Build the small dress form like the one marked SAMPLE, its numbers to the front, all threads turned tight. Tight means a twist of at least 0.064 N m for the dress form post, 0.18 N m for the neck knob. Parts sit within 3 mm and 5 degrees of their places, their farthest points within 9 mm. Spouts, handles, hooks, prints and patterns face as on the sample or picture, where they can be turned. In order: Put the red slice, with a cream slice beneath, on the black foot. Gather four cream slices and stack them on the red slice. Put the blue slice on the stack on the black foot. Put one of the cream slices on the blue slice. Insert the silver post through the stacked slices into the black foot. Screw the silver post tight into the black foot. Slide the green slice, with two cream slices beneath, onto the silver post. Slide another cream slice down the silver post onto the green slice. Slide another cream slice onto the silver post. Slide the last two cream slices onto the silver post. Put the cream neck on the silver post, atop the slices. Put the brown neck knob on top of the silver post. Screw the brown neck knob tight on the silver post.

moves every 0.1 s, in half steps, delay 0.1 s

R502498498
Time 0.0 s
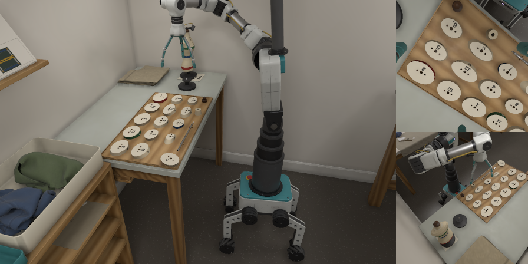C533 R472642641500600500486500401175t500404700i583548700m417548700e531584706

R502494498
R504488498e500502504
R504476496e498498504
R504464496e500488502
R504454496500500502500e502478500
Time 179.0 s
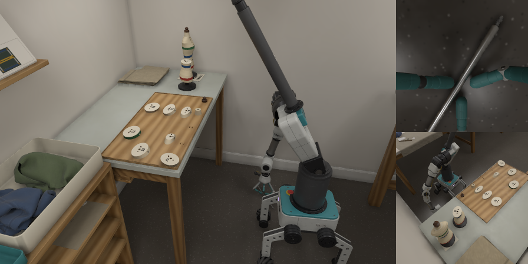C533 R611915669500600500595500530023t500482667i516509668m484509667e630755671

R500508496
hold
R500500498
Rt500499501
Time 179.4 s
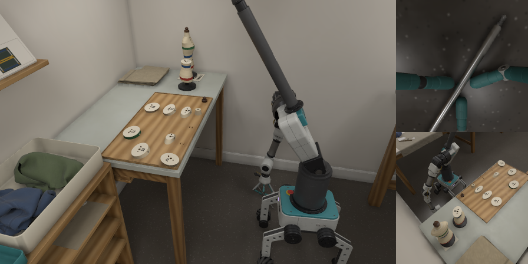C533 R611917669500600500595500530023t500482666i516509667m484509667e630756670

Rt500499502
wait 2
Rt500503501i496497500m504498500
hold
Rt500504501m504498500
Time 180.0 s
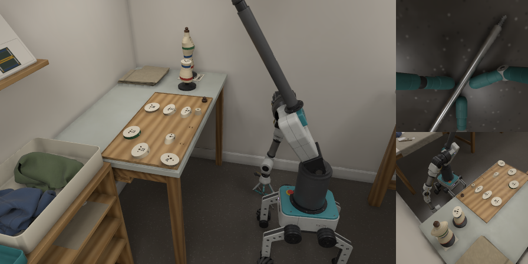C533 R611917669500600500595500530018t500484666i513507667m487507667e630756670

Rt500504501i496498500m504498500
Ri496498500m504498500
Rt500499501i496498500m504498500
Ri501500500m504497500
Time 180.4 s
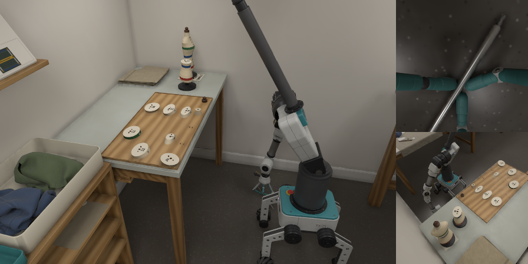C533 R611917669500600500595500530011t500485667i509505667m491506667e630756670

Rm504497500
Rt500499501m504497500
Rm504497500
Rm500499500
Rt500503499i496498498m503498498
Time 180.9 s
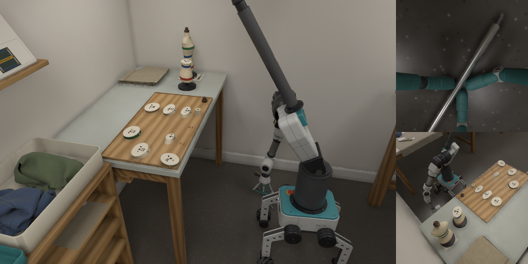C533 R611917669500600500595500530010t500483667i510506667m495503668e631756670

Rt500505498i493496496m506497496
Rt500507497i492495496m507495495
hold
Ri495497497m506495496
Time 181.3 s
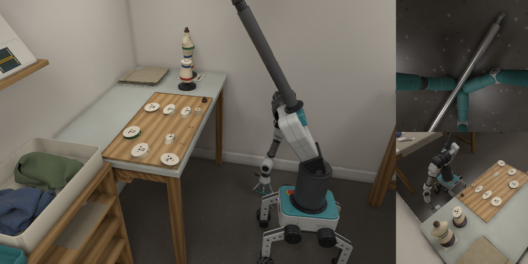C533 R611917669500600500595500530005t500485665i506503665m497503666e630756669

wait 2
R502490498t500506497
R502482496
R500468496502500500500e490474533
R500456496e495462540
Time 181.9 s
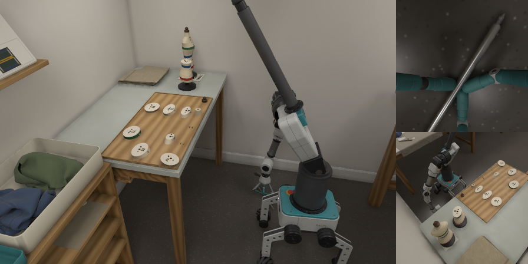C533 R611916669500600500595500530005t500485665i506503665m497503666e630755672

R502444496504500502500
R504436496504500502500
R502430498506500502500
R500430498506500502500
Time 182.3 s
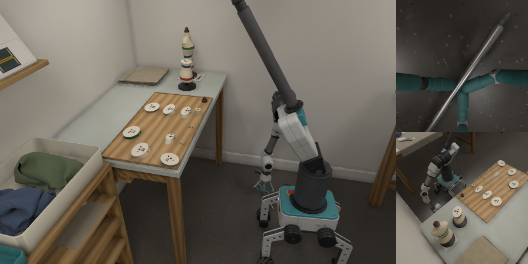C533 R612908668499600502595500530005t500485665i506503665m497503666e634747678

R498430498506500502500
R498436500506500502500
R498454498
R500474500
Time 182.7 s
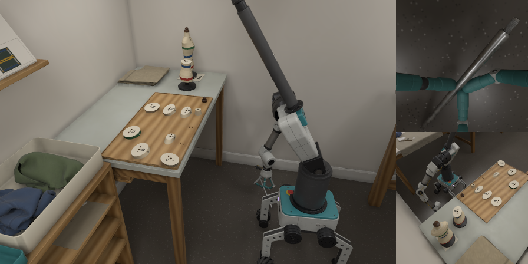C533 R611898669498600505595500530005t500485665i507504665m497503666e639741681

hold
hold
hold
hold
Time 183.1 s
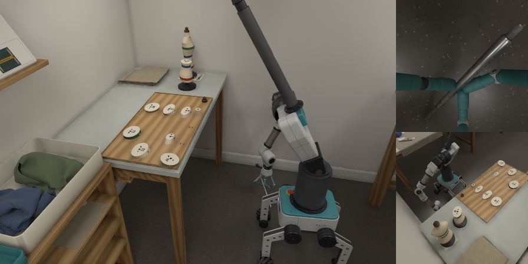C533 R611896669498600506595500530005t500485665i507504665m497503666e640739682

hold
R500496500
R498496502
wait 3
R502488498
R502478498498500500500
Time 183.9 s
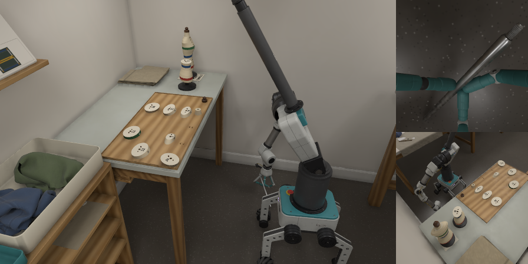C533 R611896669498600506595500530005t500485665i507504665m497503666e640738682

R502472498496500500500
R500468498
R502468498496500498500
R502468500496500498500
